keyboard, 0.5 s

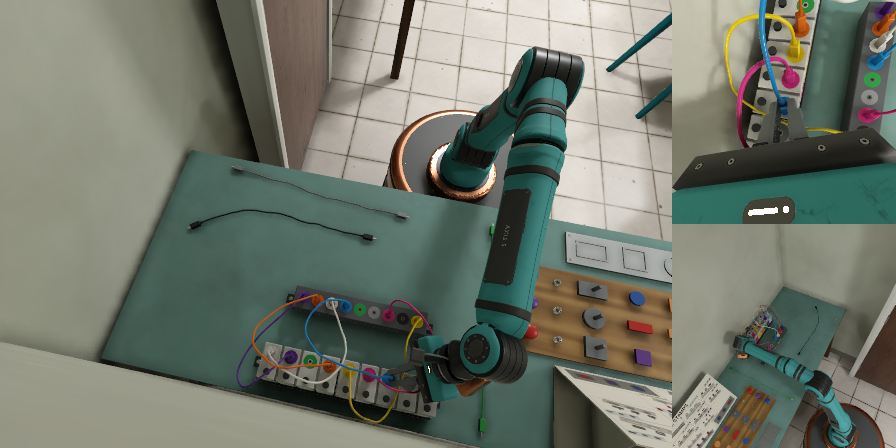R 137 872 65, -60 79 -10, -17 0 99, 12. Camera 1002, 2 91 42, 100 -2 0

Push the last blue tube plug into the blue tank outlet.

> f11 w1 x12
